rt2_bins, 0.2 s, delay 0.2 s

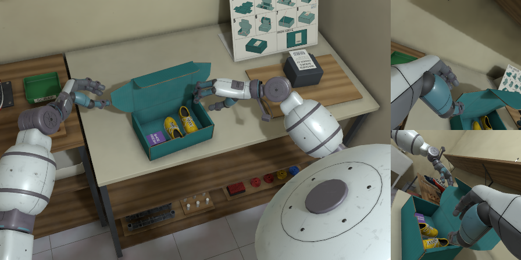R 791 -125 962, 37 46 -81, 36 73 58, 44, tips 21 26 153, 30 90 155, 5 90 155. L 878 208 1012, 7 -87 -50, -99 -11 5, 44, tips 21 -26 153, 30 -90 154, 6 -90 154. Base. Camera -12 283 1995, 54 -26 -80, -35 -94 7

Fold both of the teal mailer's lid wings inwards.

0 135 105 134 165 147 102 160 128 128 128 128 128 128 128 128 128 128 128 128 128 128 128 160 128 128 128 128 128 128 128 128 128 128 128 128
